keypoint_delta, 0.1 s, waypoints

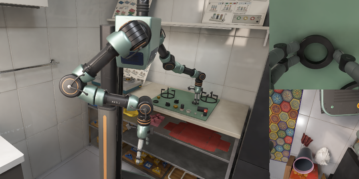R 63 578 744, 1 100 0, 27 0 96, 126, tips 0 -75 146, 12 74 147, -12 74 147. L 560 638 1504, 0 100 -1, 22 1 98, 52, tips 0 39 145, 12 -30 146, -12 -30 146. Base. Camera 1446, 2 34 94, 100 -5 0

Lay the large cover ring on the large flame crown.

R501499501499501500499501500i500500500m500500500 L499494500497500489503501517t500479495i500516496m500516496 B500500500
